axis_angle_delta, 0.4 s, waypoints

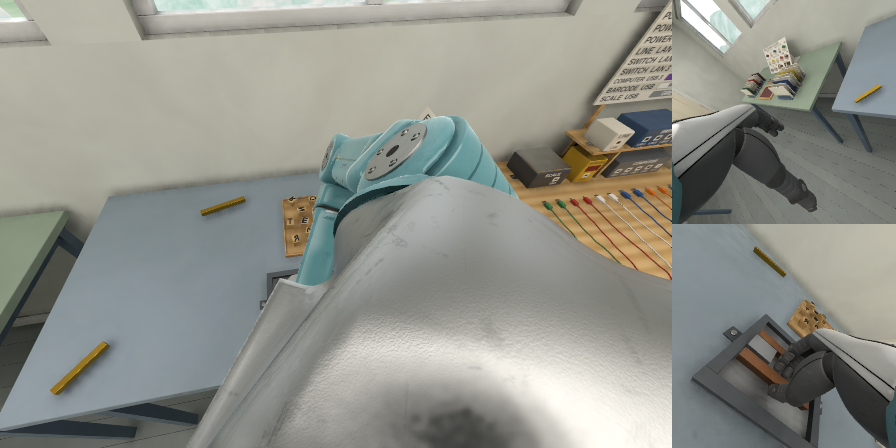R 229 -303 28, 1 0 -100, 50 -87 1, 19, tips 15 29 125, 24 63 126, 6 63 125. L 407 309 380, 0 0 -100, -100 0 0, 96, tips 15 12 123, 21 -106 124, 4 -106 125. Base. Head -70 51. Camera 48 -72 687, 22 -60 -77, -94 -34 0

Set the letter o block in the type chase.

right position: 0.0 0.0 2.2; gripper: 2.1; thumb: 0.0 0.0 0.0; index: 0.0 0.2 0.0; middle: 0.0 0.0 0.0
base: 0.0 0.0 0.0
